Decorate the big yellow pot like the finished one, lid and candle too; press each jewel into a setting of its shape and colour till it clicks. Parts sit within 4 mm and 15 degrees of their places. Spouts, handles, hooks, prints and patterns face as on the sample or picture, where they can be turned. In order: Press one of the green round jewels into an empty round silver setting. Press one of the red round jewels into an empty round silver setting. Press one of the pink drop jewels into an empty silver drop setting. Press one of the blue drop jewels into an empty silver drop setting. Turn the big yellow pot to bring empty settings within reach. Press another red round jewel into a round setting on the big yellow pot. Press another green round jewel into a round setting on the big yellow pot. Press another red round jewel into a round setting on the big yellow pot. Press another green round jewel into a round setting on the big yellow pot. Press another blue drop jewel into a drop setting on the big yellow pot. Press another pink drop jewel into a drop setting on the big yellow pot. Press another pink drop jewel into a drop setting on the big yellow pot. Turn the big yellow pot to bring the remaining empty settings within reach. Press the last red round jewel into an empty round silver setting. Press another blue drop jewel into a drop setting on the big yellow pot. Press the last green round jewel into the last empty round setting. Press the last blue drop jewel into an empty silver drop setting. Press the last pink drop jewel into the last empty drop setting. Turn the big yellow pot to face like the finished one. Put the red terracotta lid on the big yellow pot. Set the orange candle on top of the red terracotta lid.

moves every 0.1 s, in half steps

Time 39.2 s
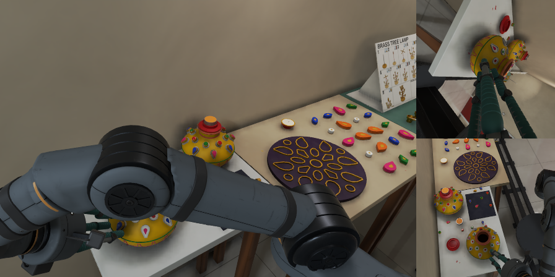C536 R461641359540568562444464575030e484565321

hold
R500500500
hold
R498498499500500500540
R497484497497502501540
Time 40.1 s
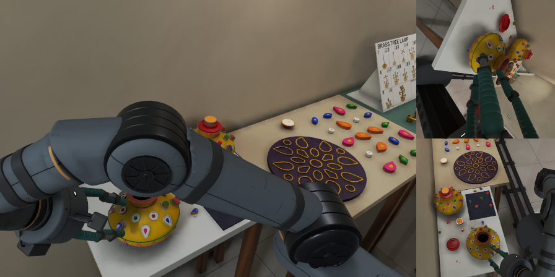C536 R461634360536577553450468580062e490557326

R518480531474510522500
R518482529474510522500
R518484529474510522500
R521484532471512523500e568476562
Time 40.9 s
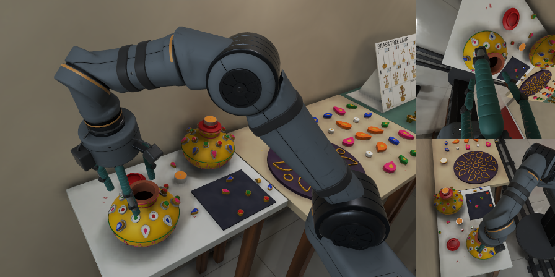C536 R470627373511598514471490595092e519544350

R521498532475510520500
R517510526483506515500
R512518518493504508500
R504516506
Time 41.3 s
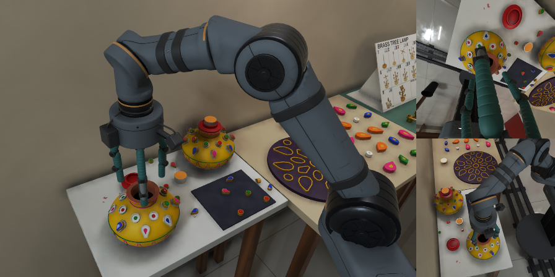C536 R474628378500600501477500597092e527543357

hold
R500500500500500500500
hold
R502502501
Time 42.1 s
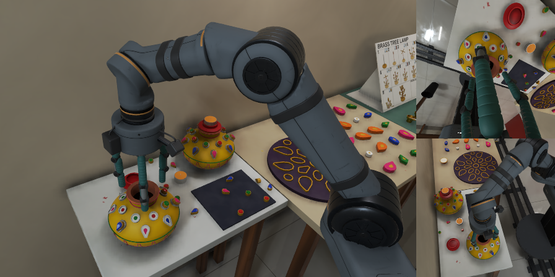C536 R474633379500600500477500597092e527544358

R501510498
hold
hold
R500500500500498500471
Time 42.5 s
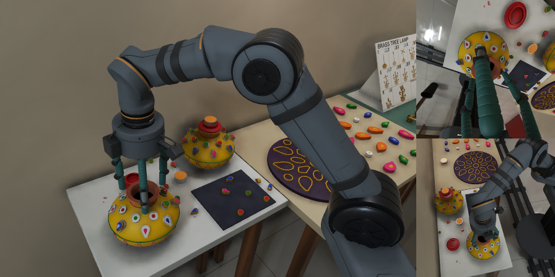C536 R474635379500600500477500597092e527545358

hold
hold
R500500500500498500500
R500500500500496500500
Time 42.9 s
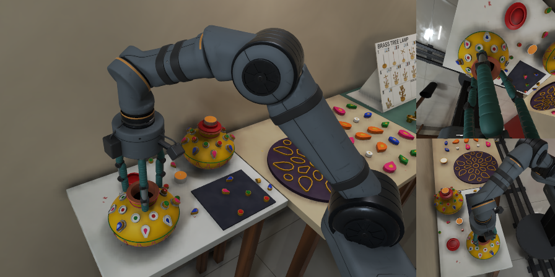C536 R474635379500600500475500597073e527545358

R500500500500492500500
R502498501500476500500
R502496501500456500500
R499496502500428500500
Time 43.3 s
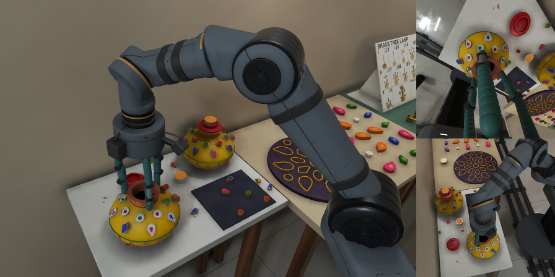C536 R474635379500600500452500588072e527544358

R498496499500406500500
R499496497500398500500
R501496498501398498500
R500496500501396498500
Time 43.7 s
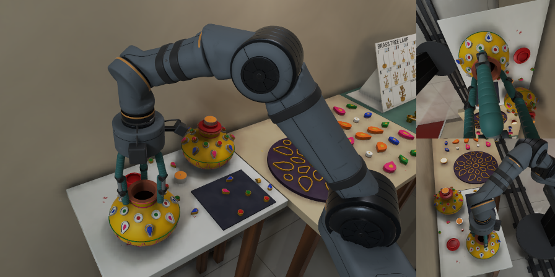C536 R473635379500600500404500530072e526544358

R500496500502400501500e504504500
R501496503502418501500
R504498502503442499500
R498498504504470502500
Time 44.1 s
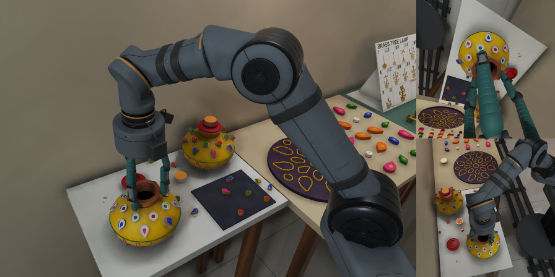C536 R474635379500600500403500476072e526545358

hold
hold
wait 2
R498498499500500500518
R498496499
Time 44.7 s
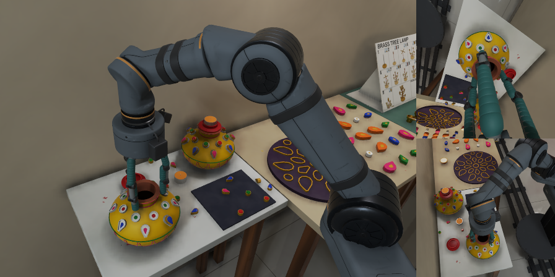C536 R474635379500600500403500474073e526545358

hold
R502496501
R502490501
R502482501
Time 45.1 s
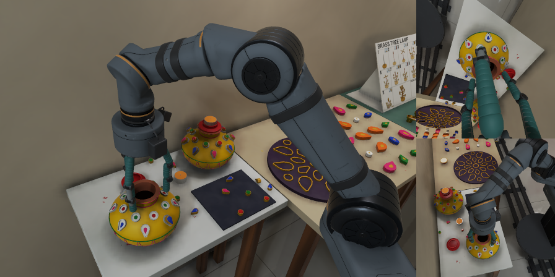C536 R474633379500600500403500474090e527544358

R500472500
R500468500
R500480500
R500494500
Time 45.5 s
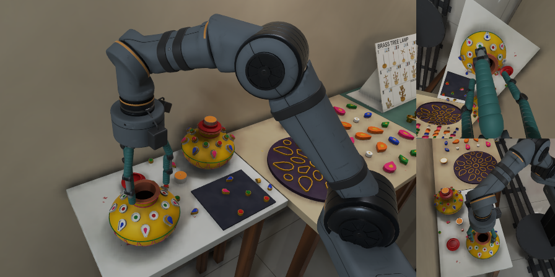C536 R474628379500600500403500474090e527542357

hold
hold
R501488513500500500460
R503476529500502500460
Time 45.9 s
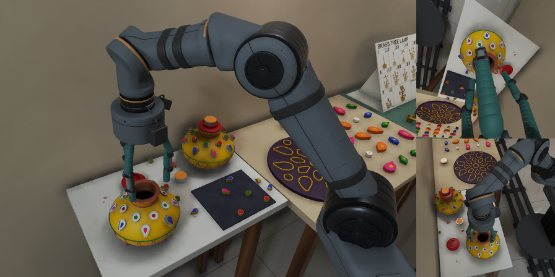C536 R474626380500600500403500474089e527542358

R511486552500508500460
R519506570500514500460
R526530580500522500460
R527548578502528501460
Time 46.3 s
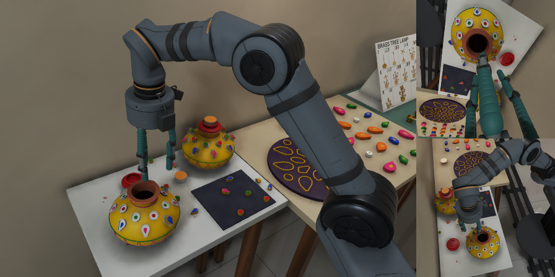C536 R478629395500600500401500487057e528545365

R523564572502530501500
R519572564502530501500
R516576556500528500500
R513576548500528500500
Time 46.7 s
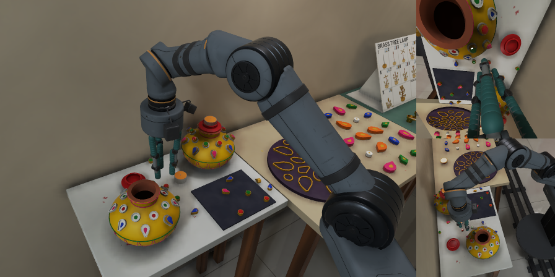C536 R482645409501600499400501509031e527553374

R507568537502522501500
R503560525501516503500
R500546515
R500534511502502501500
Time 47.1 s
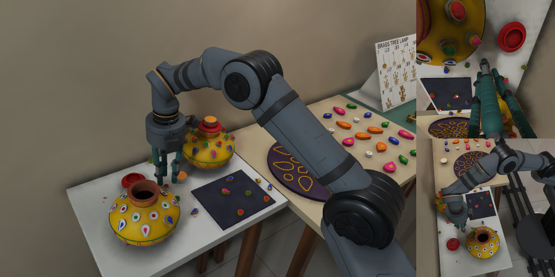C536 R483657414500600499402500519031e525560379

R498518504
hold
hold
hold
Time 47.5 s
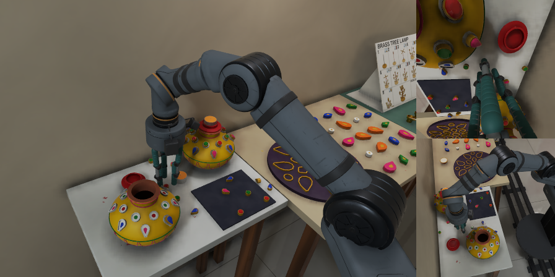C536 R483658414500600500402500519031e525562380

R499512502500486500500
R499524502500476500500e500520504
R500524500500482500500
R502516501
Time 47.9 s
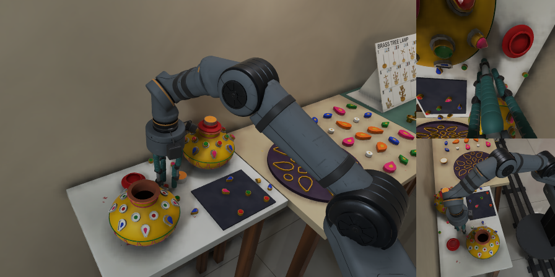C536 R483662414500600500400500508031e525564380

R500508500
hold
hold
hold
R500500500500500500469
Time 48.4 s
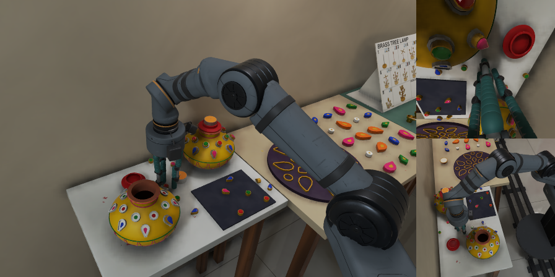C536 R483663414500600500400500507031e525565381

hold
hold
hold
hold
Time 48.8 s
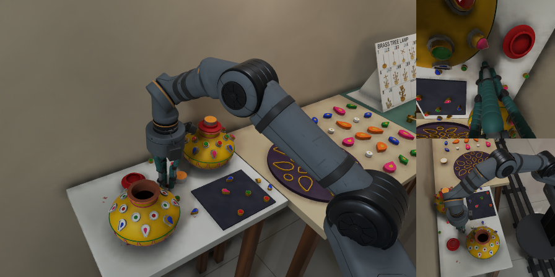C536 R483663414500600500400500507015e525565381

hold
hold
hold
R501490498502498501500
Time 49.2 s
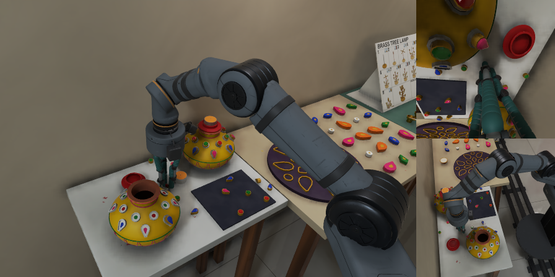C536 R483663414500600500400500507015e525565381

R505472493502496501500
R512456486506488500500
R518452477511476500500
R522454468513470499500
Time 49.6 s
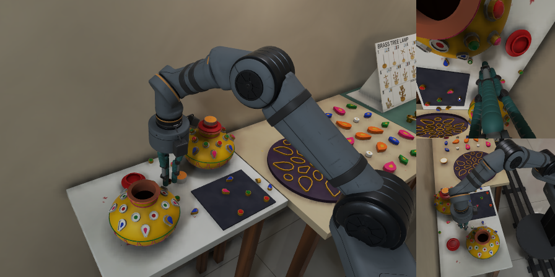C536 R485654411499600507400499494015e529557376

R524460462514468497500
R524464458514468497500
R521466454513468499500
R519468454513468499500
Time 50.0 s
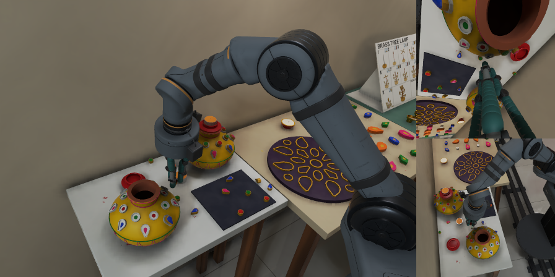C536 R490646401496598518405502470015e538546365

R518472451513468499500
R515474448513468499500
R511476446513468499500
R509478445513470499500
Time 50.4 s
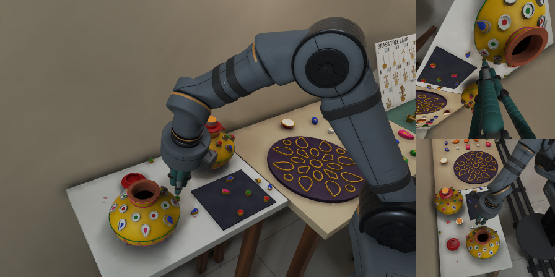C536 R493640390491596527415506448015e546538354

R505480444513470499500
R499482444513468499500
R493484443513468499500
R486488443513468499500
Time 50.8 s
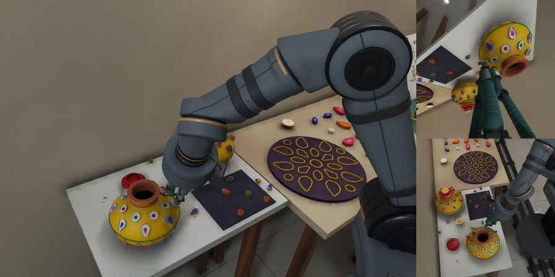C536 R493636378484592535429513431015e552534345

R481490445514468497500
R473494448513468499500
R465498453513470499500e494508472
R463502463511476500500
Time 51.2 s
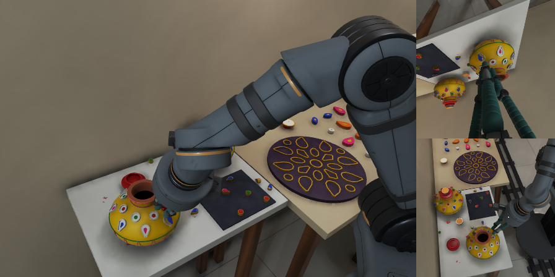C536 R487635367476589540447522418015e552534338

R469506476504486500500
R477508488
R488504497
R498500499501500503500
